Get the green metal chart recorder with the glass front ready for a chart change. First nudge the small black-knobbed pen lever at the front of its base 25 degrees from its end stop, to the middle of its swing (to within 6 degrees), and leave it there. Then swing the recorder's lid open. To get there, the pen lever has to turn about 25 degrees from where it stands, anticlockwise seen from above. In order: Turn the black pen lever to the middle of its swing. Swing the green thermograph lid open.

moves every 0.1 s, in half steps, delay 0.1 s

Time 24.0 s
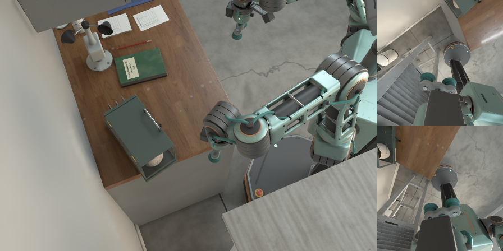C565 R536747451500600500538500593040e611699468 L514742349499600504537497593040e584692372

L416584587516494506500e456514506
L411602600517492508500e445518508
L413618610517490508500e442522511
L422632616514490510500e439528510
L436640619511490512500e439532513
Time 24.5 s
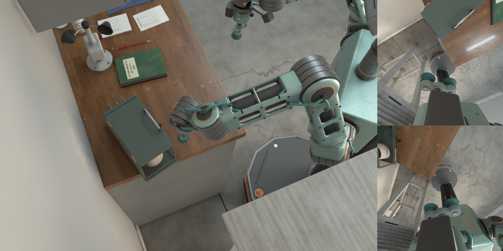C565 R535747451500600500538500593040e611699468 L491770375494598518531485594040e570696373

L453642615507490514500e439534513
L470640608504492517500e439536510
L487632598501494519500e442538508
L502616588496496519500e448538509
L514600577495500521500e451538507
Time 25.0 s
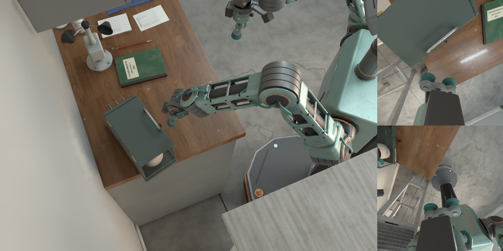C565 R535748451500600500538500593040e611699468 L482807404480596520526485595040e553706376

L521580566493504522500e457536505
L523560555492504520500e463534503
L523542545492504517500e470530502
L519530535496506515500e477526501
L515518526496506512500e482520502
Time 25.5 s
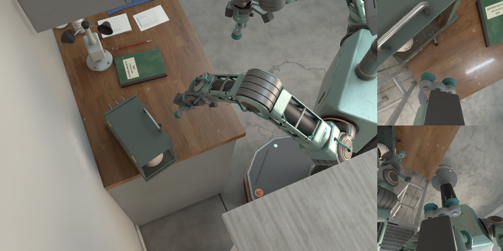C565 R535748451500600500538500593040e611699468 L487825420464592515531497595040e541716378

L511510516497504509500e488512501
L506504508e493506500
hold
hold
hold
R492510498490496500500 L487524499
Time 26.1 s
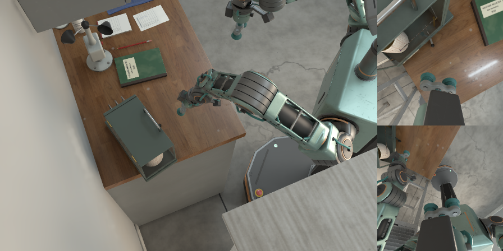C565 R535748451500600500538500593040e611699468 L489827423460590515534500594040e539719378

R483522497480492499500 L473550499
R473534499474488501500 L462566504500498500500
R467538501471486503500 L457572505
R472532498473488504500 L465562502
R482522495479492505500 L477544499
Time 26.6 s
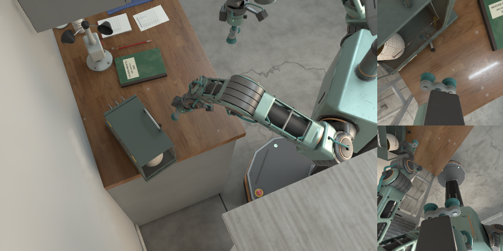C565 R530754450500598483530517594040e604703484 L481840423460590514533500594040e531730382

R494510495489496505500 L491520497
R501502497497498502500
L502498499
R500500500
hold
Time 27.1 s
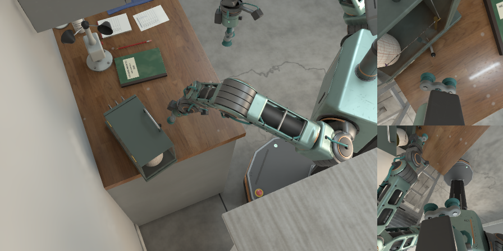C565 R528757450499596473525527593040e600706492 L478846423459590514533500594040e528735383

hold
hold
R500500500
hold
hold
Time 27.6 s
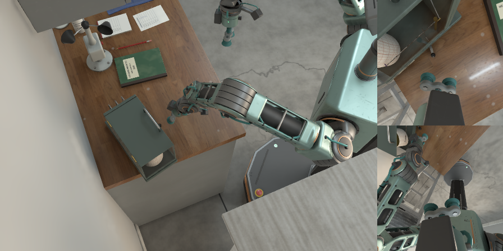C565 R527758450499596473525527593040e600706492 L478846423459590514533500594040e528735383

hold
R492512498492496503500 L494524492500506500500
R483522497483492507500 L491550484500512500500
R473530496478490510500 L486566483500518500500
R469536497476488511500 L480568485500520500500
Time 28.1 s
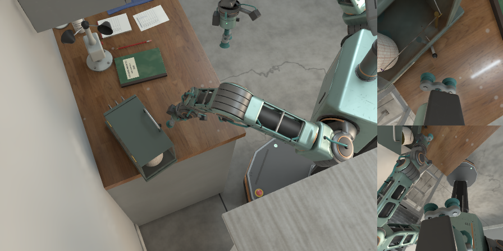C565 R525761449496594465521535591040e598709497 L477853421460590517539500592040e526739382

R469538494476488514500 L479564488500518500500
R471538493475490517500 L481552494500514500500
R473536492476490519500 L484536501500512500500
R471536493476490519500 L484524509501508502500
R469538494476492521500 L483512514501504502500
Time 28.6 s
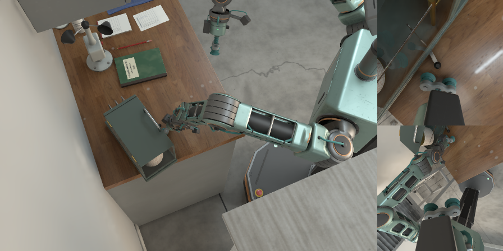C565 R516772447488582444504556583040e592722512 L471868420463590522552500586040e520752381

R469540494479492522500 L484504519
R468538493479492522500 L488502521
R470540492480492524500 L490500521
R470540492480494524500 L490498524
R466542492480494524500 L489498527
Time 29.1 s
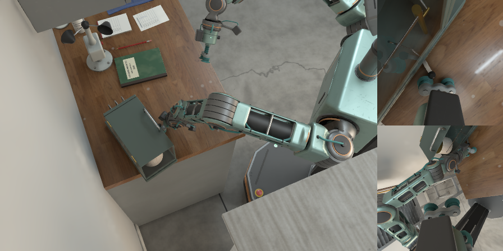C565 R508782444478566428484571569040e587737523 L468869424463590522552500585040e520757384

R464544493481496525500e480570521 L488498525
R464544493484498526500 L487498523500502500500
R469538497486498522500 L489496520
R476530497488498518500 L493496515
R488516496 L494496509
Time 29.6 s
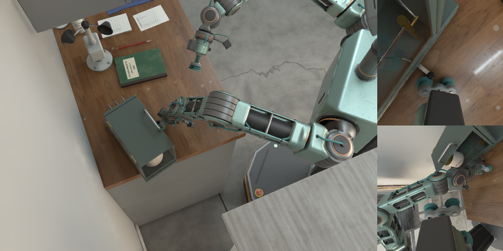C565 R499793442468548418466575557040e582754527 L466869428464590522552500585040e520758387

hold
hold
R499502503
hold
hold
R489514498496500508500 L503494501
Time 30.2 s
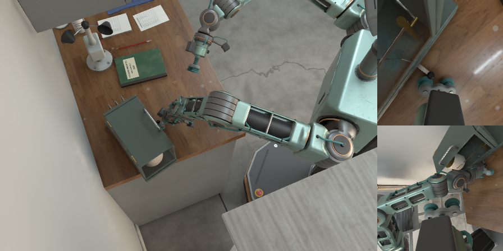C565 R499794442467546417464575556040e581757527 L466869428464590522552500585040e520758387

R477528494491500516500 L512490492
R467542491489500522500 L528482484500496507500
R459550487486502529500 L541468474499488516500
R459554482487506531500 L550456470499482523500
R456556482490508531500 L557450466499480527500
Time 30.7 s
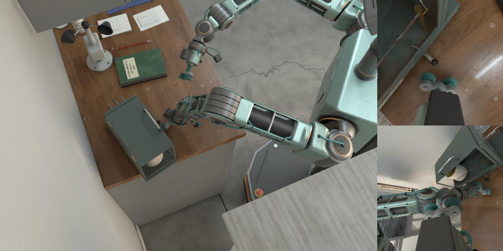C565 R490805439459531414450572549040e578768526 L473864424455587520547504588040e522751386

R454558483493510532500 L559448466499480527500
R453562481497514531500 L558446468499478527500
R450562481502516530500 L557446466500476529500
R452560480505518528500 L557448466499478527500
R455558480510520525500 L550454473499482523500
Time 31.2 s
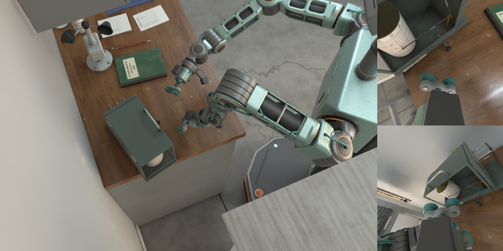C565 R477821434444514419437556553040e572787516 L489849414430571509526514596040e530738392

R458556481513522523500 L539464478499484520500e532496558
R460552481515524521500 L521480488
R461548483518524519500
R466542482519522516500 L497502499498498501500
R471536483518518512500
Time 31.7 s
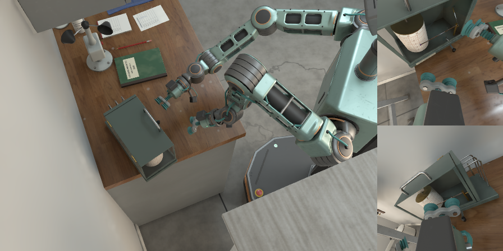C565 R466835429426511433440535572040e568799501 L496843410422563502516516597040e536735402

R479526490515514507500e497522463
R487518495511512505500 L503498501
R493508497505506504500
hold
hold
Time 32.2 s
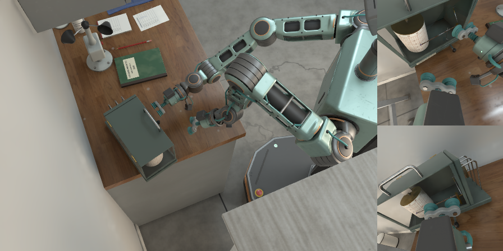C565 R462840426420512442445524580040e567804492 L496843410422563502516517597040e537736403

R500500500
R498502497500502500460
R486506483500500500500
R474510469
R472510470
R478504479
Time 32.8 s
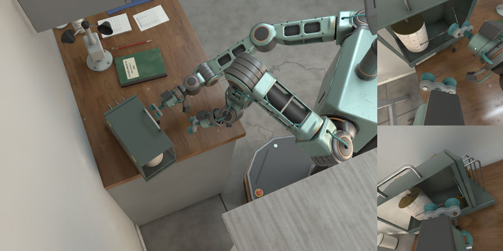C565 R459842423420512442445524580000e567806484 L496843411422563501516517597040e537736403

R488500489
R493498497
R497500499
hold
R498494501501500497500
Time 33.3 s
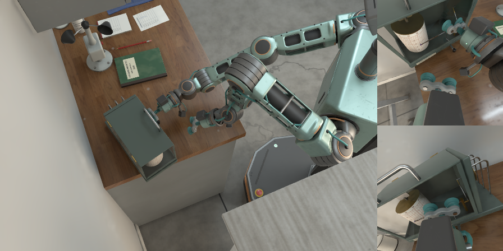C565 R455842420420512441445523580000e567809473 L496842411422563501516517597040e537736403

R501486502504500495500
R506468505507500488500
R511448509510500483500
R511426509512498479500
R508412504517496476500
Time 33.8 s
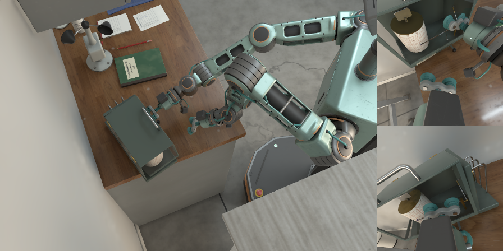C565 R457837421420523444449522583000e564798484 L496843411422563502516517597040e537736403

R499408498518496473500
R493414493519496475500
R489428488515498480500
R488446486510498486500
R490468490
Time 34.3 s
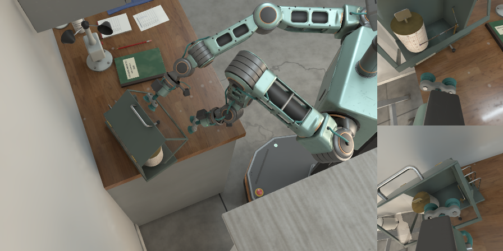C565 R457816422430552451454520586000e562772478 L496842411422563501516517597040e536736402

R497484495
R499492498
hold
L499498503
L483500497
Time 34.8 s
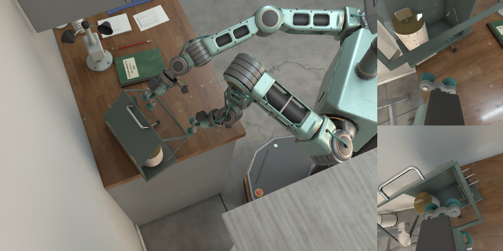C565 R456812421432556453454518587000e562768476 L496843410422563502516517597040e536736402

L463502489
L449504479
L447504476
L459494479501500502500
R499496496 L480482489
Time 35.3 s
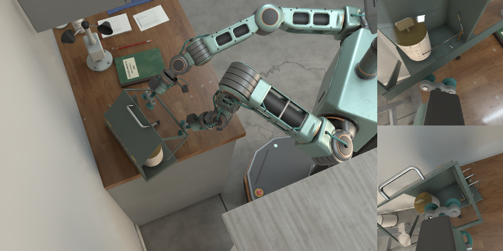C565 R456812421432556452454519587000e562768476 L485844407422563501515517597040e532736394

L497470499
R501500497497498502530 L506462505
L509466506500498500500
L505474504500496500500
R503496501 L500478500500496500500
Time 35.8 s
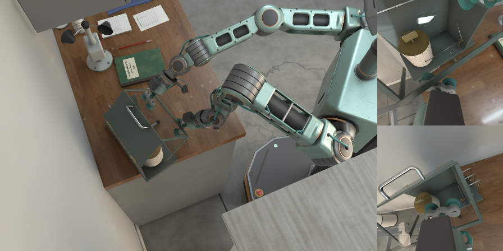C565 R456812421432556452454519587000e562768476 L484836406422562501515517597040e534730391

R507496507 L499476498501494502500
R522484519e506482552 L500464500503492501500
R538470534e512466574 L501450502503490501500
R548458549e519460588 L496430498501486502500
R551458557e527456588 L491414494501484502500
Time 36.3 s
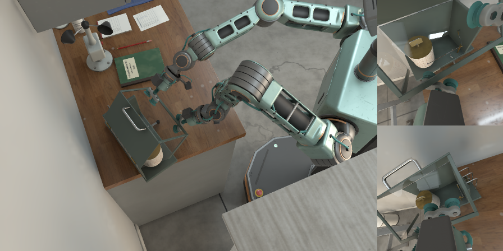C565 R461809424432555451453519586040e564764487 L484828406422562497508515599040e539723390

R547460565501500502500e533458587 L482410488502482503500
R539466568e533466577 L475414481502482503500
R528474558e529478560 L467418477502482503500
R519484545 L459420472502482503500
R510492525 L453426467501482502500
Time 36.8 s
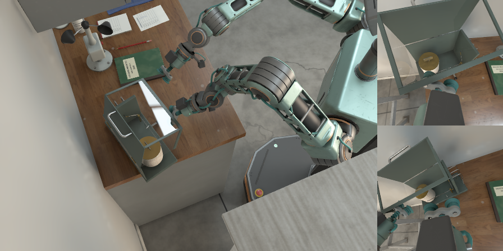C565 R472799441431554452454519587040e572754509 L478804402422560486491512599040e549710382

R503498508 L451432463501482502500
L445440458502482503500
L442448458502482503500
L446458460501484504500
L452468465501488504500
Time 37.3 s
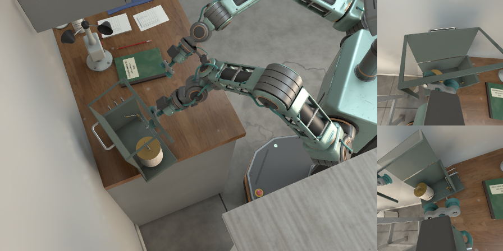C565 R474798444432555451454519587040e573753512 L464787391424559473474510596040e551707375

L461478471501490502500
L467486477501492502500
L475492481499494503500
L484494487498496501500
hold
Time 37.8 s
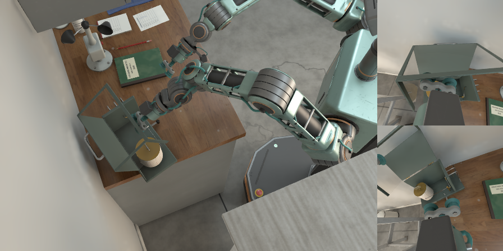C565 R474798445432555451454519587040e573753512 L453781384426558467465508593040e548709374

hold
hold
L500500500
hold
R502498499
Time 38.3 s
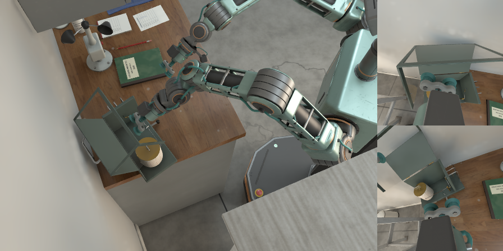C565 R474798445432555451454519587040e573753512 L452781383426558466464509593040e547710374

R502498499
hold
hold
L520498511
L539496522
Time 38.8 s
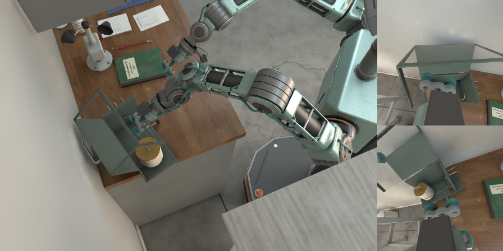C565 R474798444432555451454519587040e573753512 L453781383426558466464508593040e547710374

L556492532500498500500
L569492540e530480516
L573494542500498500500e532480519
L567498541
L557500536
